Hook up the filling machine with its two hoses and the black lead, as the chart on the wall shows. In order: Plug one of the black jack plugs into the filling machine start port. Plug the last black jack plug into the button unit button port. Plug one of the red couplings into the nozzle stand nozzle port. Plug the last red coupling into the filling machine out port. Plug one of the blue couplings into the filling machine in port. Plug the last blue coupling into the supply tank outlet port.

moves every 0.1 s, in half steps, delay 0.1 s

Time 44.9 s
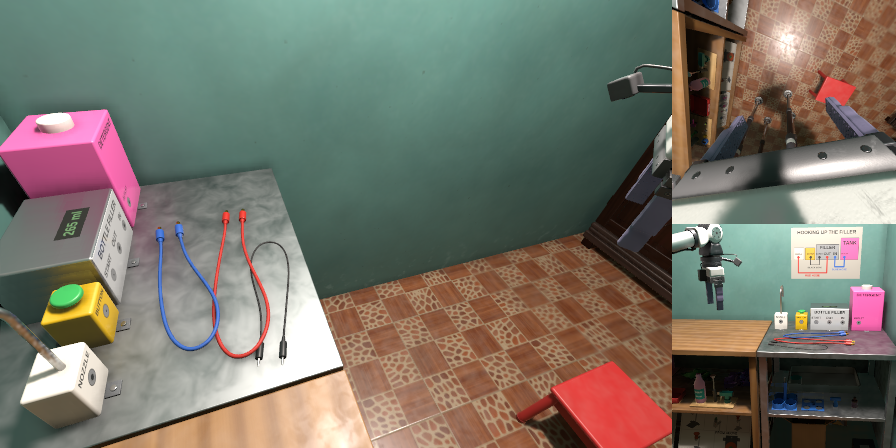C541 R596562330500600500562500579110e678526304

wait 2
B501499500
B502498500
B504498500
B505497500
B505496500
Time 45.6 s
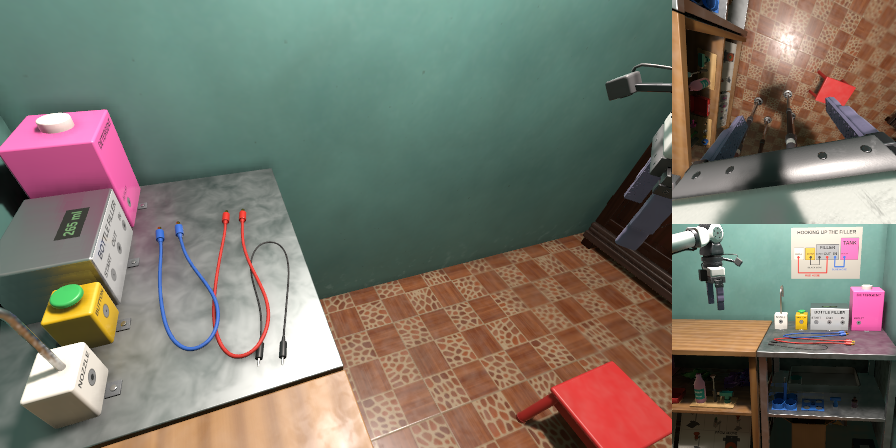C541 R596562332500600500562500579110e678526306

B506495500
B507495500
B508495500
B508495500
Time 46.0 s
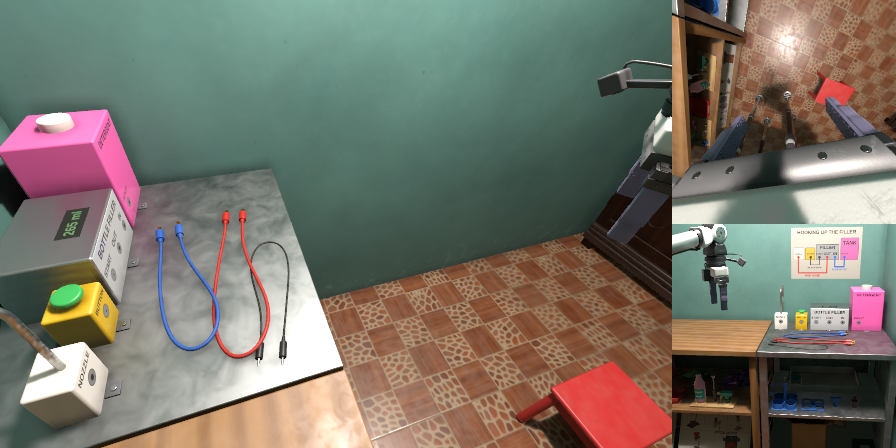C541 R595562335500600500562500579110e677526309

B508494500
B509494500
B509494500
B509494500
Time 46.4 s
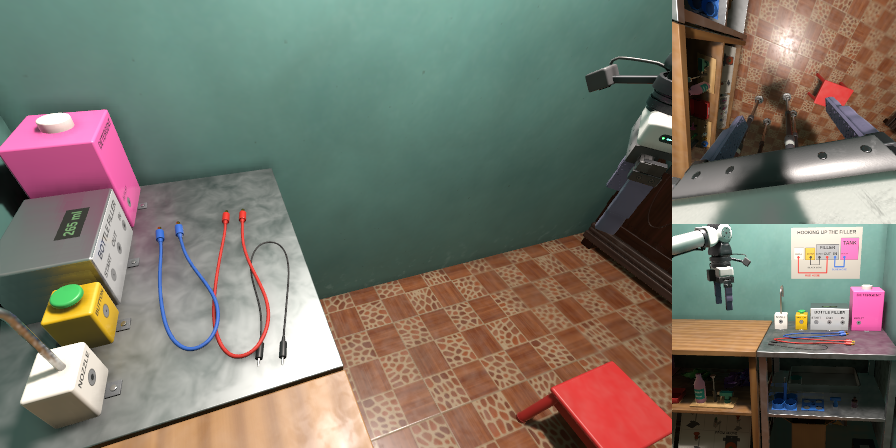C541 R593562339500600500562500579110e676526313

B509494500
B508494500
B508494500
B507494500
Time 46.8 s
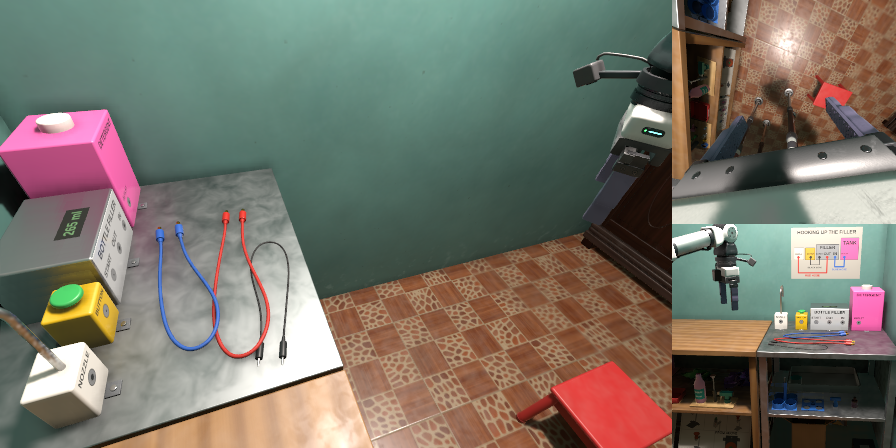C541 R592562343500600500562500579110e674526317

B507495500
B506496500
B505497500
B504497500
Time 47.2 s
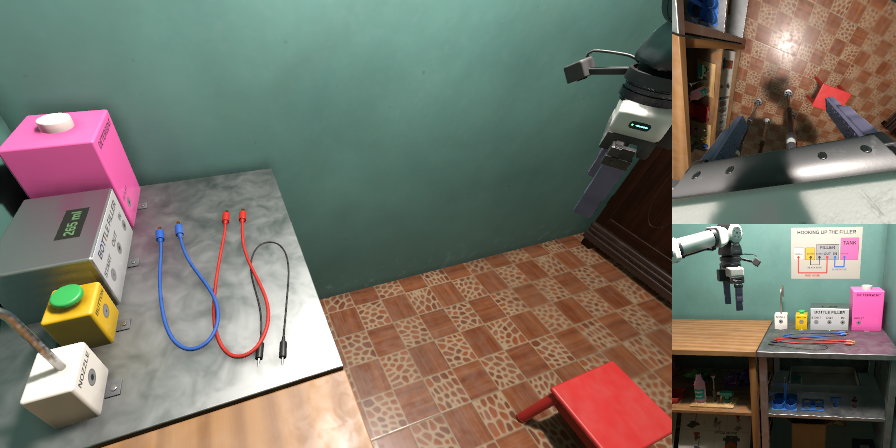C541 R591562346500600500562500579110e674526320

hold
B502499500
hold
hold
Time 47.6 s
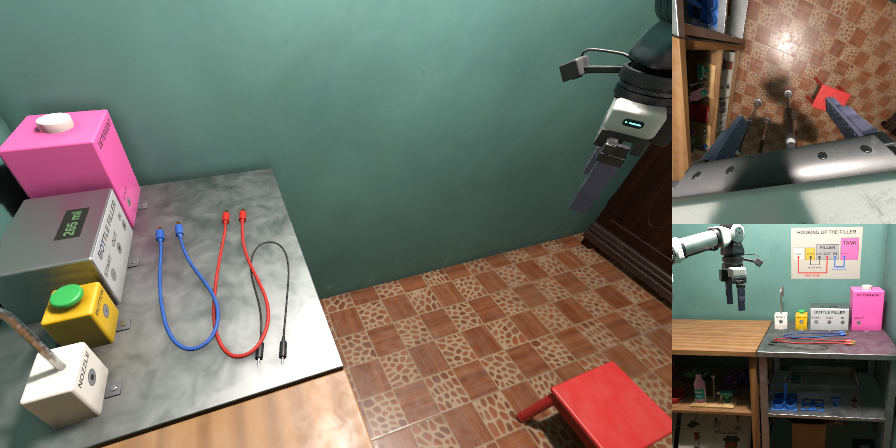C541 R591562347500600500562500579110e673526321

hold
B500499500
B501499500
B502499500
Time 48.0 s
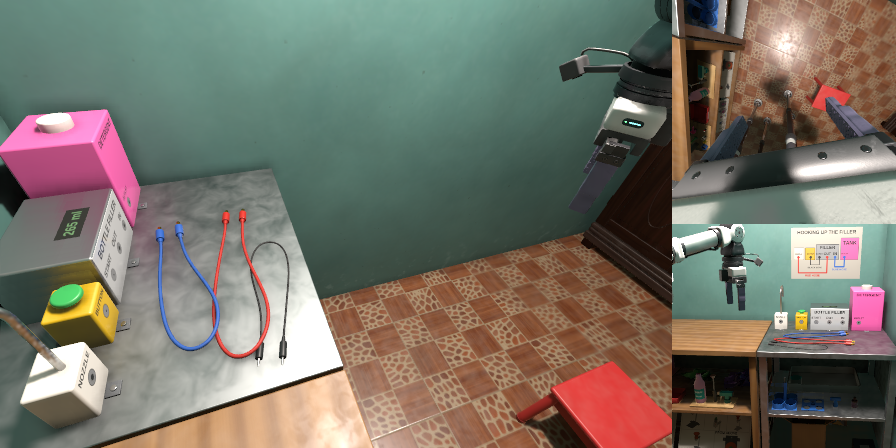C541 R591562348500600500562500579110e673526322

B502499499
B502498500
B502498500
B503498500
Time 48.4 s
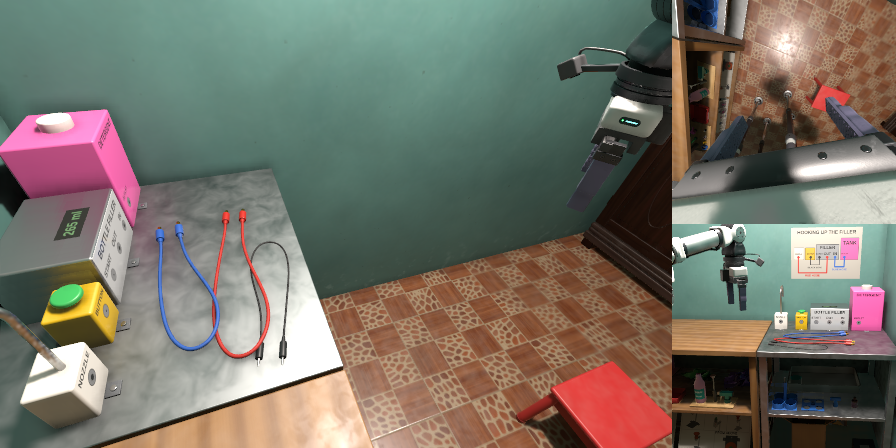C541 R591562349500600500562500579110e673526323

B503498500
B503498500
B503498500
B503498500
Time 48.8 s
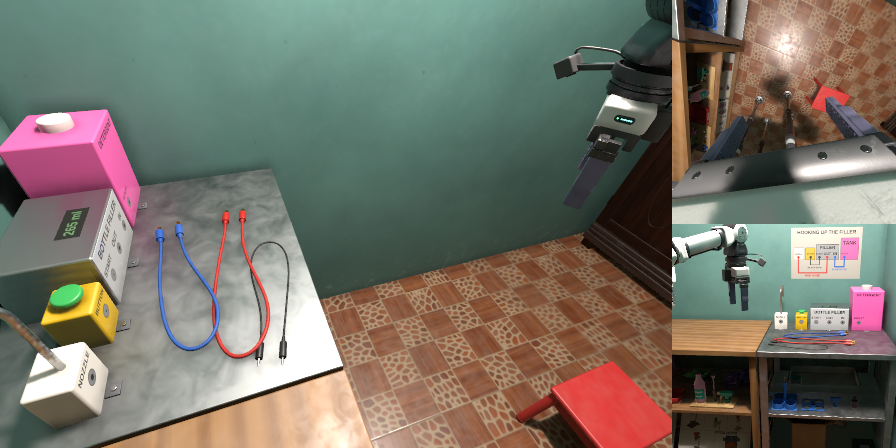C541 R590562350500600500562500579110e673526324

B504497500
B504497500
B504497500
B504497500
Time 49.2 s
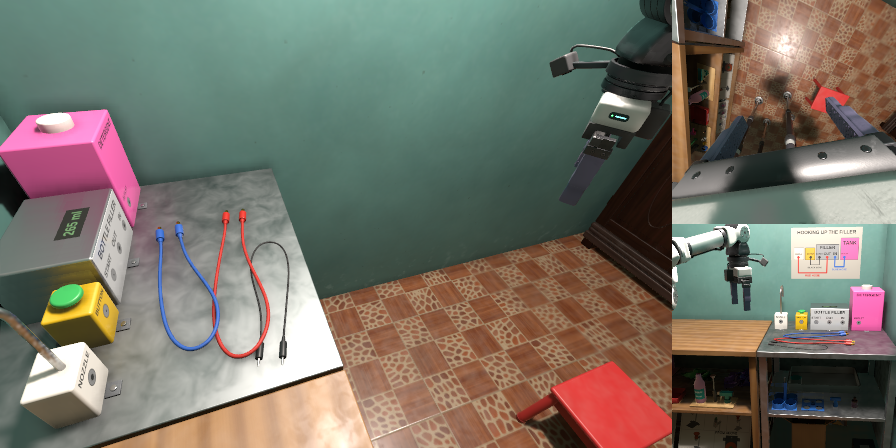C541 R589562352500600500562500579110e672526326

B505497500
B505497500
B504497500
B500500500
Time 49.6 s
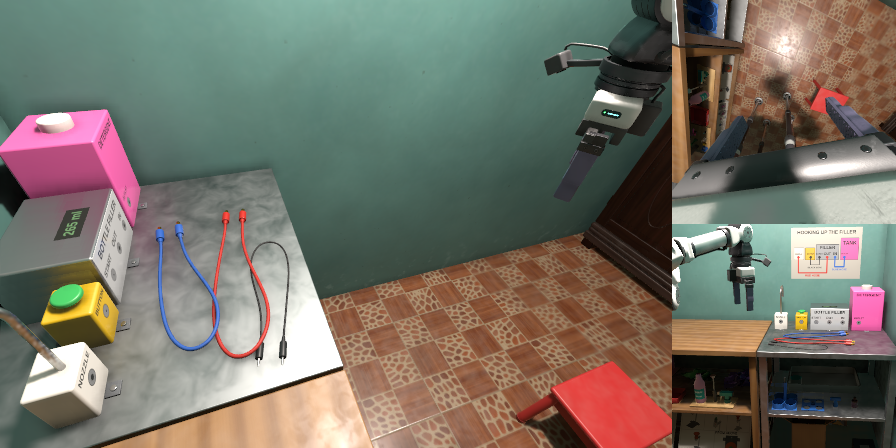C541 R589562354500600500562500579110e671526328

hold
hold
hold
hold
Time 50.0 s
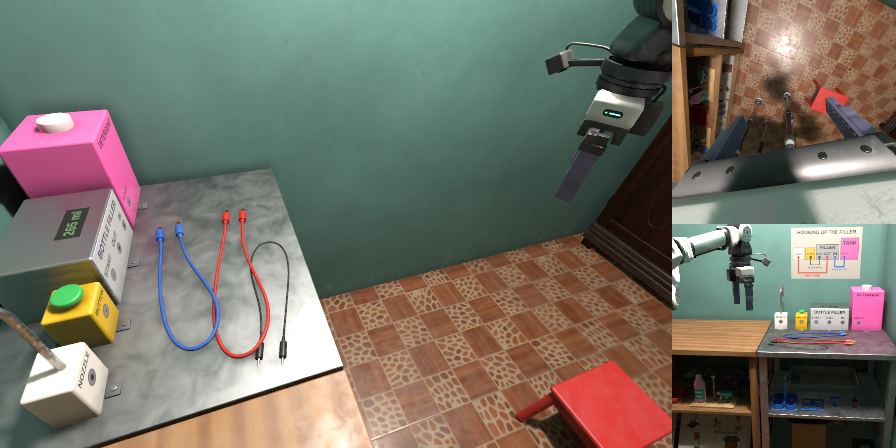C541 R589562354500600500562500579110e671526328

hold
hold
hold
hold
hold
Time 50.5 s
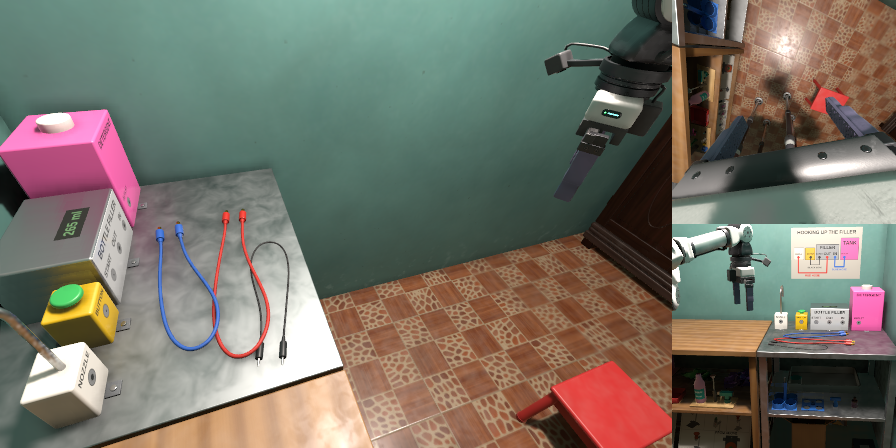C541 R589562354500600500562500579110e671526328

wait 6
B499501500
B498502500
B496503500
B495503500
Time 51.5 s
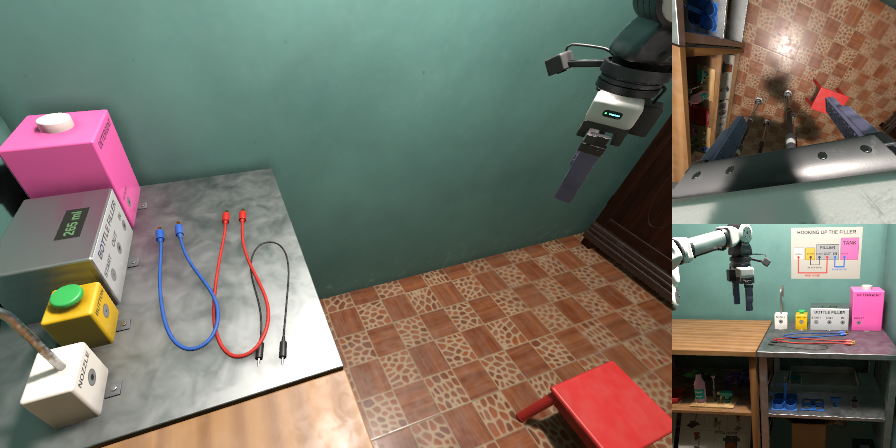C541 R589562353500600500562500579110e672526327

B500500500
R499500498
R492506497496500502500
R484510490492498506500e496504506
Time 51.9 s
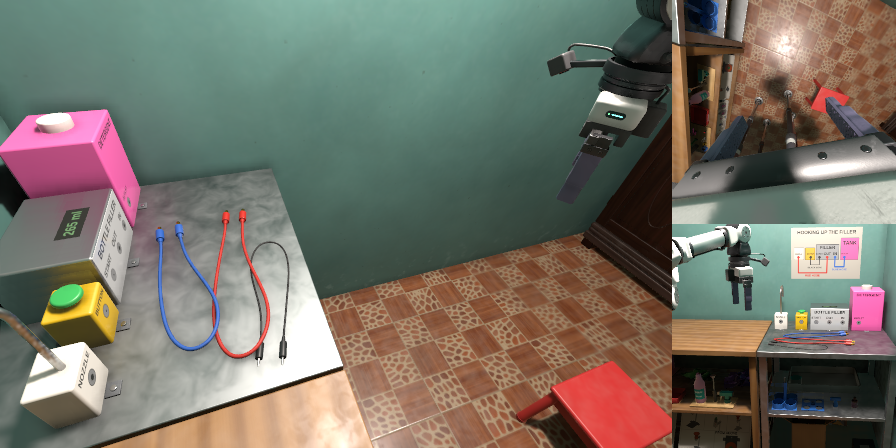C541 R588562353500600499562501579110e671526327

R474510477487496510500e495504509
R463516471482496513500e492504512
R452520462475496518500e492506512
R445518451468496521500e492510517
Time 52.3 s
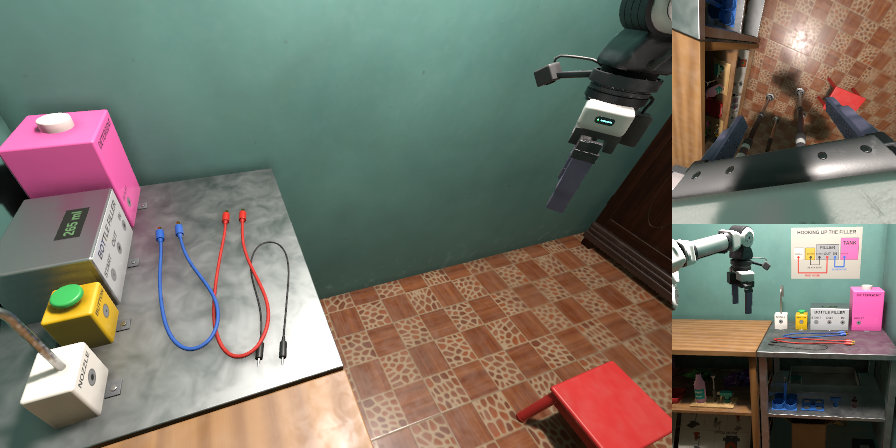C541 R581565347490599486559517579110e670527329

R436514441463496526500e489514520
R426508435460498527500e485514525
R418500430453502528500e484514527
R412486428446508531500e480516529
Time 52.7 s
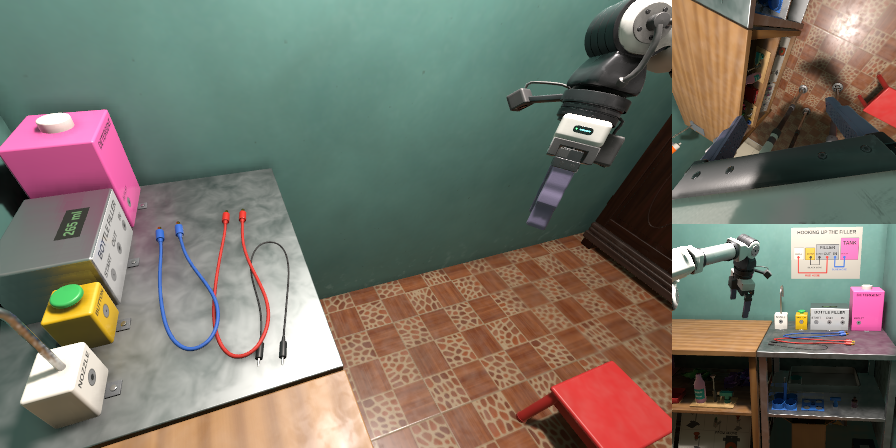C541 R566567334473587459551549570110e667529334

R406472433442514531500e479520531
R399454443437522531500e476522533
R391438459431528527500e471522537
R386424482428536524500e466520537
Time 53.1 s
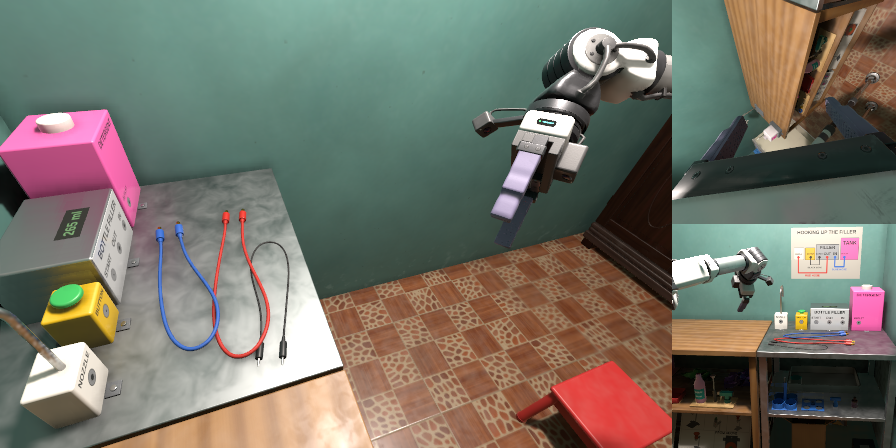C541 R545559322450554433544583534110e662533341

R381414508425542519500e461522540
R377408538420548512500e457524541
R373410569415552506500e454528543
R371418598409556498500e445524543
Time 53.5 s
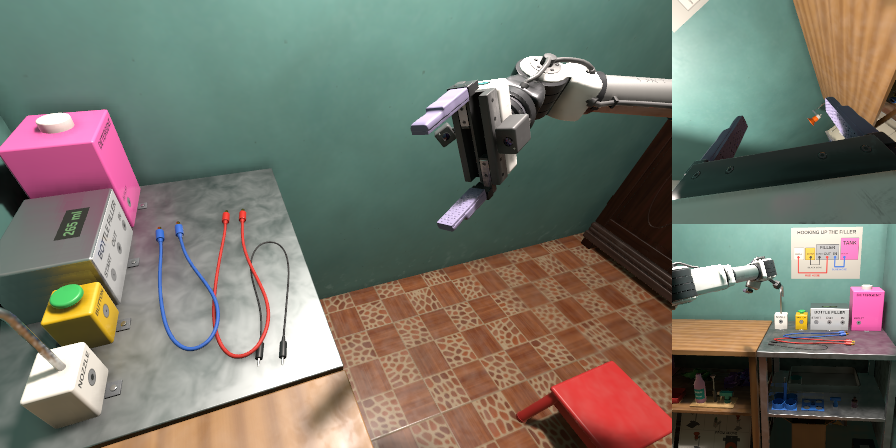C541 R520540328424510435537588470110e652537350

R373434622405556490500e442524542
R379458639403556485500e437524540
R385488647400554478500e436526538
R391522646399550471500e429528537
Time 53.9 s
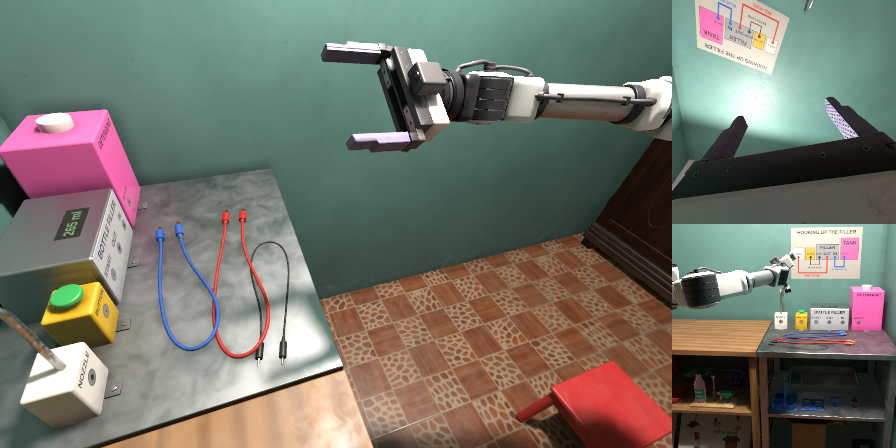C541 R495531356405486472520542411110e639540358

R401556635398546465500e427528533
R412592615396544460500e427530529
R422618590398540454500e426532525
R434638558401536451500e420528521
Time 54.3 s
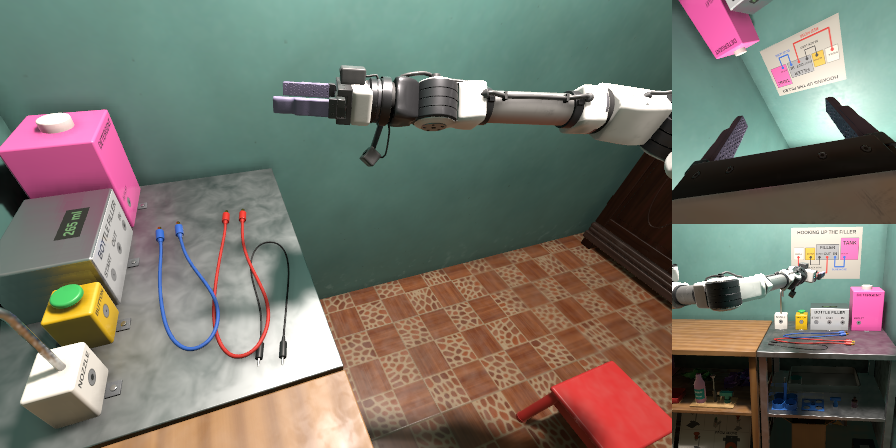C541 R476548380400505506492468405110e623545364

R445650525401532446500e424526517
R457650498402530444500e423526513
R469644470404528443500
R479628448407528441500
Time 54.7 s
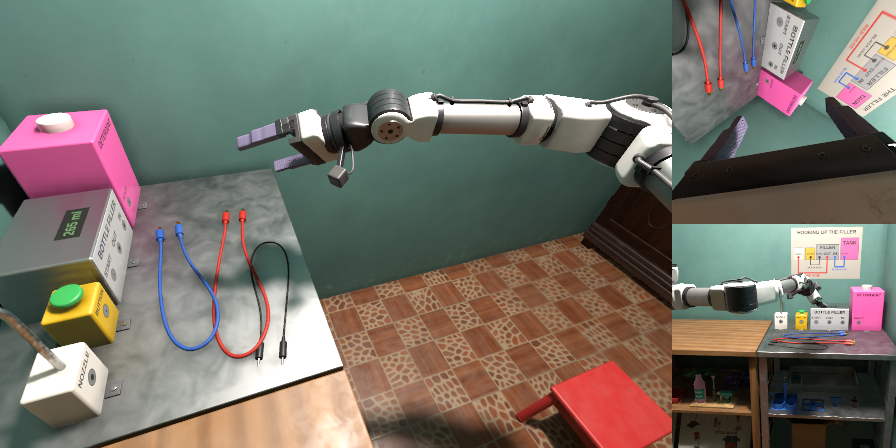C541 R466579380413548507455425452110e607550367

R487606433412528441500
R494580428419530442500
R496558429427532445500
R497536435437532449500
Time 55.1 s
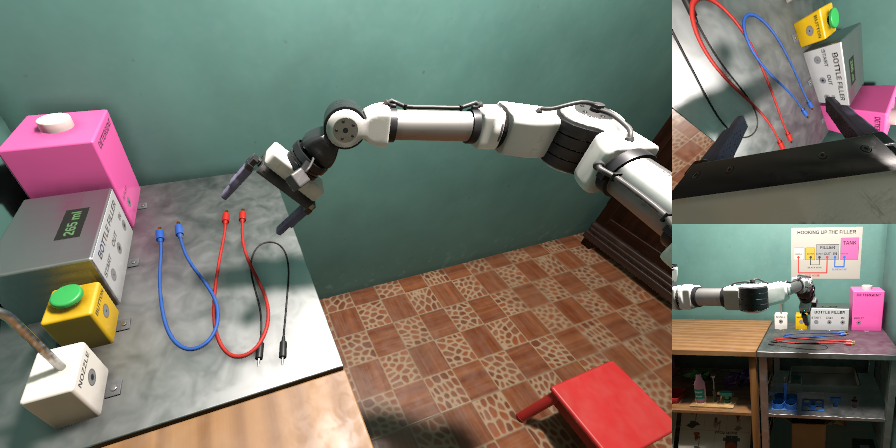C541 R464597366437576484422438510110e590552367

R496522443446530454500
R497510451458528460500
R499504459464526464500e453502488
R499500465470524468500e462504489
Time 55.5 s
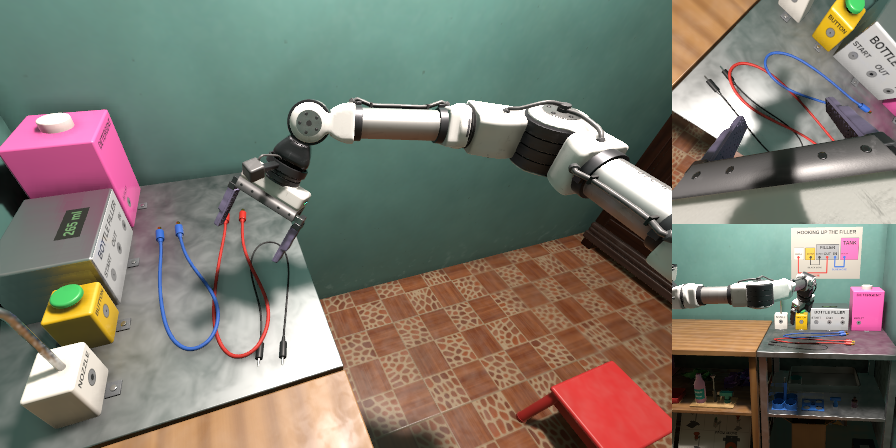C541 R463600355456584467414472543110e578552364

R499500470476520471500e465508490
R499498474481516478500
R499496478485512482500
R501498484489508485500
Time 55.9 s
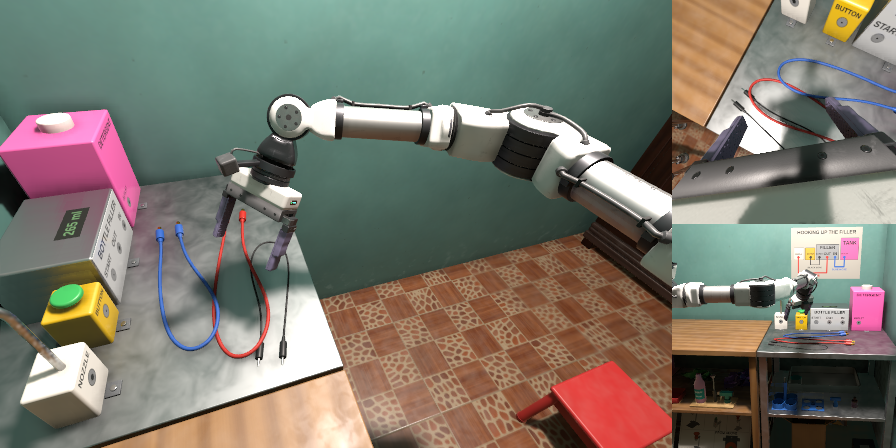C541 R463600350466585459418494556110e572553363

R500496491493506490500
R500498496
hold
R500500500500500500500
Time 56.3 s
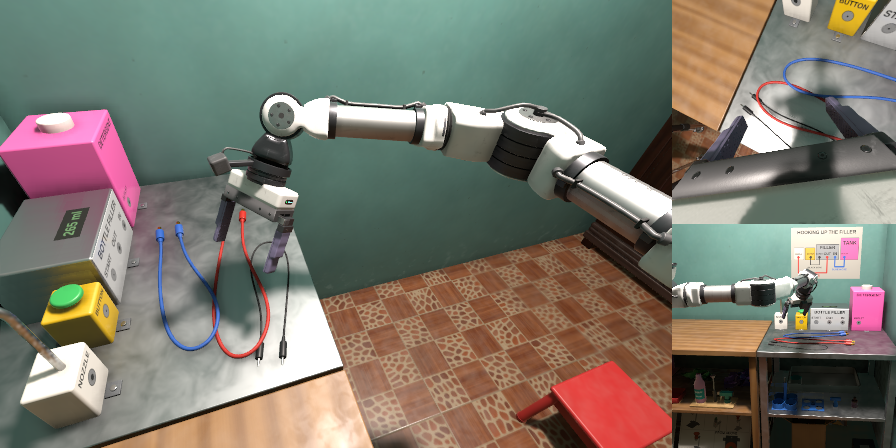C541 R463600348469585457419500559110e570552362

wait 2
R502510490502492499460
R506520480502482499460
R510532469501472497460
R513538466503466497500
